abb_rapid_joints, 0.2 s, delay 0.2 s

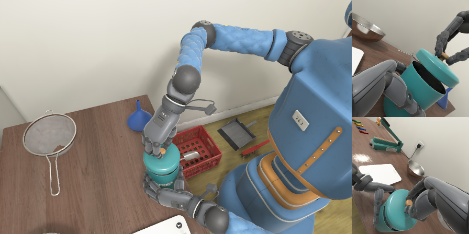R joints 105 33 -85 93 71 -67 39, 640 -101 948, 0 0 -100, 91 41 0, 10, tips 15 32 123, 25 60 125, 6 57 125, -13 52 121. L joints 61 18 -66 75 88 -12 43, 642 -89 827, -8 -96 -26, -100 9 0, 96, tips 17 14 122, 29 -101 124, 6 -101 124, -17 -98 121. Torso joints 242. Camera 749 224 1491, -27 -60 -76, -93 37 4
T_ROB_R: MoveAbsJ [105.1,32.8,-85.4,92.7,71.3,-67.2,39.1], vmax, fine, tool0;
T_ROB_R: g_MoveTo 10.2;
T_ROB_R: Set_thumb [15.3,31.9,122.9];
T_ROB_R: Set_index [24.7,60.3,125.1];
T_ROB_R: Set_middle [5.6,56.9,124.7];
T_ROB_R: Set_ring [-13.0,52.1,121.3];
T_ROB_L: MoveAbsJ [61.2,17.6,-66.4,74.6,88.1,-12.3,43.2], vmax, fine, tool0;
T_ROB_L: g_MoveTo 96.0;
T_ROB_L: Set_thumb [16.9,13.6,121.6];
T_ROB_L: Set_index [28.6,-101.4,124.5];
T_ROB_L: Set_middle [5.6,-100.9,124.3];
T_ROB_L: Set_ring [-17.2,-98.2,120.7];
Set_torso [242.1];

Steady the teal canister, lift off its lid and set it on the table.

T_ROB_R: MoveAbsJ [107.5,32.5,-85.7,91.7,74.0,-67.8,37.7], vmax, fine, tool0;
T_ROB_R: g_MoveTo 0.0;
T_ROB_R: Set_thumb [24.1,72.1,102.2];
T_ROB_R: Set_index [22.7,33.9,112.9];
T_ROB_R: Set_middle [5.6,42.9,117.5];
T_ROB_R: Set_ring [-13.1,52.1,121.3];
T_ROB_L: MoveAbsJ [61.3,17.6,-66.4,74.5,88.0,-12.3,43.3], vmax, fine, tool0;
T_ROB_L: g_MoveTo 83.5;
T_ROB_L: Set_thumb [18.9,-38.2,123.8];
T_ROB_L: Set_index [26.6,-75.4,127.5];
T_ROB_L: Set_middle [5.6,-78.4,122.7];
T_ROB_L: Set_ring [-17.2,-89.2,121.7];
